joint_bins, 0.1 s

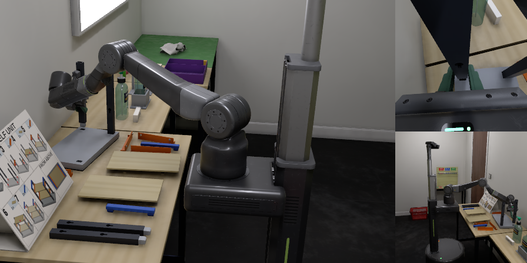R joints 28 81 35 -51 60 99, 671 -534 901, -12 -69 -71, -98 18 0, 26. Torso joints 525. Base. Camera 36 1530 1669, 7 -92 -37, -100 -8 3

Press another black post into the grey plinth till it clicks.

128 130 126 128 129 129 1 128 128 128 128
